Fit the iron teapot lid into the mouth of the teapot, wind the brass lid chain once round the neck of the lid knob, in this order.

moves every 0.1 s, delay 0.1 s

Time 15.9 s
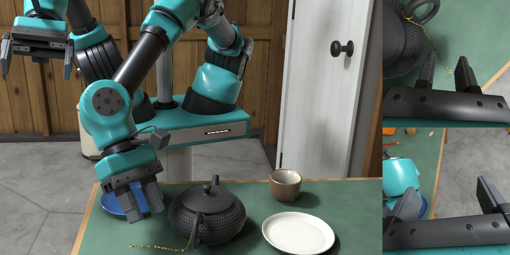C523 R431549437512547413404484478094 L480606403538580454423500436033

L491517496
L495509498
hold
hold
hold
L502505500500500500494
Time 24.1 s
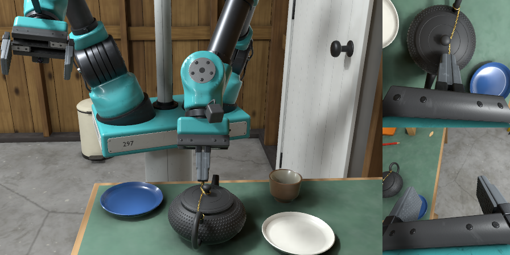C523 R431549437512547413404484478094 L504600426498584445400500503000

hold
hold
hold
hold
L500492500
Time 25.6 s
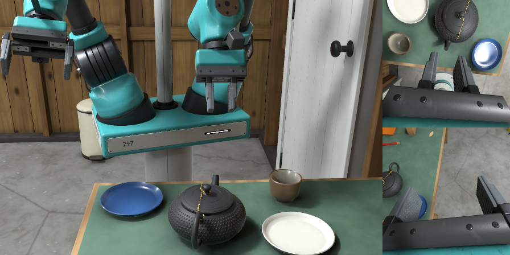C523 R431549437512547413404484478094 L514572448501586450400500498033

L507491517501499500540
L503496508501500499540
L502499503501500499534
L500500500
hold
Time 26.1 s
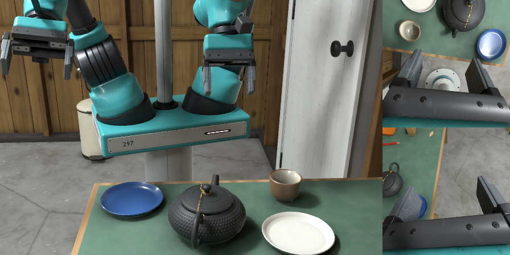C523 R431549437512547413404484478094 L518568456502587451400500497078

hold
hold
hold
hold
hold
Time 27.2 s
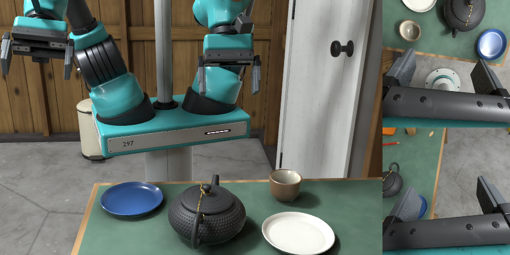C523 R431549437512547413404484478094 L518568456502587451400500497094

done
